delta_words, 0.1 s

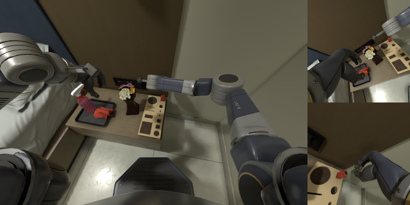R 65 571 528, 20 97 11, 33 -17 93, 5, tips 15 37 124, 24 57 125, 6 58 125, -10 43 56, -22 42 51. L -215 330 295, 0 100 0, -9 0 -100, 36, tips 15 -21 124, 24 -72 125, 6 -72 126, -10 -41 66, -21 -39 59. Base. Head 0 54. Camera 757, 0 82 58, 100 0 0

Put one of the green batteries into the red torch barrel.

R left 4 down 14 away 6 tipaway 1 close 5t500512496i499493497m500494497r500500500l500500500 L right 1 tipaway 0 open 1t500500500i500500500m500500500r500500500l500500500 B500500500
